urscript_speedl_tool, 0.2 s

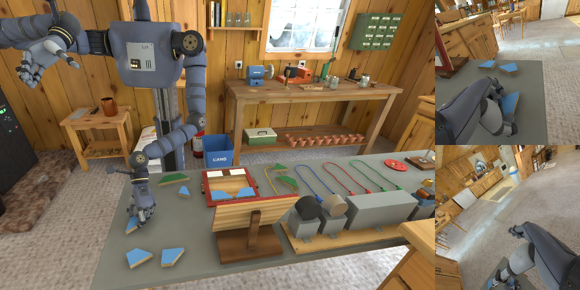R -442 118 572, 60 52 -61, -77 17 -61, 96, tips 15 -12 123, 21 106 124, 4 106 125, -13 107 122, -28 104 102. L -287 616 485, -31 90 -29, -68 0 73, 24, tips 16 -19 107, 16 -74 107, 6 -43 73, -10 -40 66, -22 -40 59. Base. Camera 1428, 1 51 86, 100 -2 0

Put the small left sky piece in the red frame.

speedl(in_tool([0.000, 0.000, 0.000, 0.00, 0.00, 0.00]), a=5) # right
rq_move(0) # right
set_thumb([0.000, 0.000, 0.000]) # right
set_index([0.000, 0.000, 0.000]) # right
set_middle([0.000, 0.000, 0.000]) # right
set_ring([0.000, 0.000, 0.000]) # right
set_little([0.000, 0.000, 0.000]) # right
speedl(in_tool([0.000, 0.000, 0.000, 0.00, 0.00, 0.00]), a=5) # left
rq_move(230) # left
set_thumb([0.005, -0.007, -0.002]) # left
set_index([0.000, 0.000, 0.000]) # left
set_middle([0.000, 0.000, -0.005]) # left
set_ring([0.000, 0.005, -0.005]) # left
set_little([0.003, 0.000, -0.013]) # left
set_base([0.000, 0.000, 0.00])
